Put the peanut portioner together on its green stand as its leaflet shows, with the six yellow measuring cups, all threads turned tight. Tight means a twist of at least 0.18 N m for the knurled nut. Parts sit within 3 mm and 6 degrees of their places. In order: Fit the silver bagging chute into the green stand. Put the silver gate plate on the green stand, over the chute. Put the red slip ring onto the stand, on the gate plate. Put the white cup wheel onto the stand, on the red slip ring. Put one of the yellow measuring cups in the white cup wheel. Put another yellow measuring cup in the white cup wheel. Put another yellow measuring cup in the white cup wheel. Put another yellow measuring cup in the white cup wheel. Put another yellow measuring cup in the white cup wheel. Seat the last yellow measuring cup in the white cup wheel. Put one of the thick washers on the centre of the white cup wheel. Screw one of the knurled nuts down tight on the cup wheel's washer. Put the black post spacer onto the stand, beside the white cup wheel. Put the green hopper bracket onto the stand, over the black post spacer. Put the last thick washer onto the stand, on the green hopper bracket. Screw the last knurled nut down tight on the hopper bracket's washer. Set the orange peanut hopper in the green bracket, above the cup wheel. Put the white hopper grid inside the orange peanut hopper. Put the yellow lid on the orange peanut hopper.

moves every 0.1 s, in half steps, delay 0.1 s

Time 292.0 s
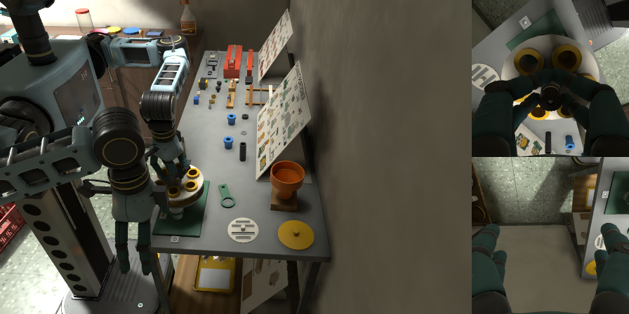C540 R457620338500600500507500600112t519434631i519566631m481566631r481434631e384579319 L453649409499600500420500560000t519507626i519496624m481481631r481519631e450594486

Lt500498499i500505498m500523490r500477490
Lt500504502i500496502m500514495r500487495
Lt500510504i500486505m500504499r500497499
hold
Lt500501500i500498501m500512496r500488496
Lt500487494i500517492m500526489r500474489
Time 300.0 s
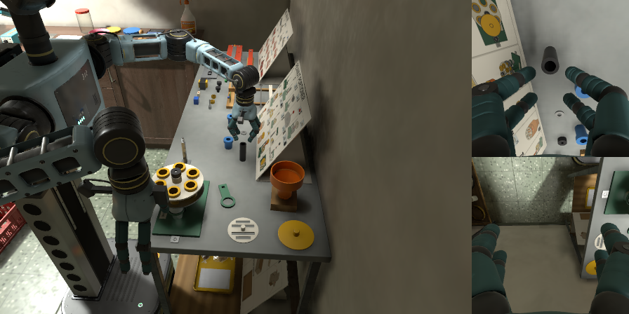C540 R457620338500600500507500600112t519434631i519566631m481566631r481434631e384580319 L506667481500600500402500520033t519525632i519476631m481476631r481525631e447604530

hold
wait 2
L497518503
L497538503
L497552503500498500500
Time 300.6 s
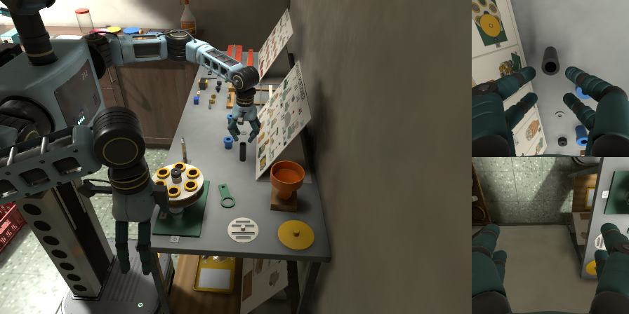C540 R457620338500600500507500600112t519434631i519566631m481566631r481434631e384580319 L506668481500600500402500520033t519525632i519476631m481476631r481525631e447604530

L499554502
L497548503
L497538503
L497524503
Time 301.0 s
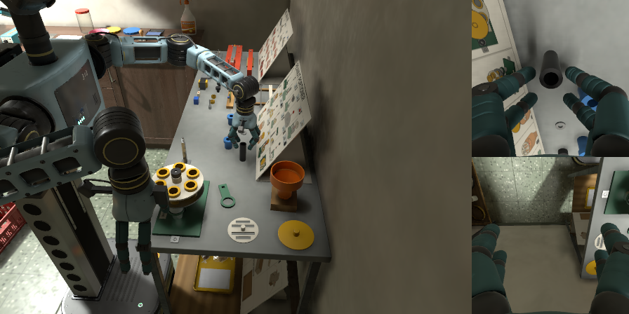C540 R457620338500600500507500600112t519434631i519566631m481566631r481434631e384580319 L506676481500600500402500519033t519525632i519476631m481476631r481525631e447608528

hold
L499504502
Lt500494500i500505501m500506500r500495501
Li500510501r500490501
